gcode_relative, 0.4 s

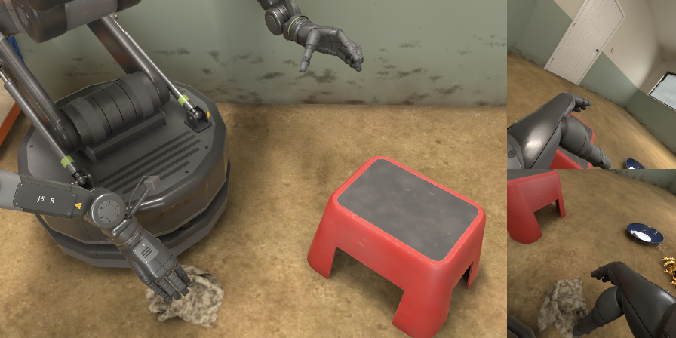R 366 -128 182, -20 25 -95, 98 8 -19, 96, tips 15 -9 124, 21 100 126, 4 103 125, -12 104 122, -28 101 104. L 351 359 460, 71 -68 -19, -70 -68 -20, 96, tips 15 12 123, 21 -106 124, 4 -106 125, -13 -107 122, -28 -104 102. Camera 967 -396 1103, -54 46 -71, 67 74 -3

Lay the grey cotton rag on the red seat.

T1 G91 G1 X-23.3 Y6.3 Z-62.0 A-5.8 B0.8 C1.4 S96.0
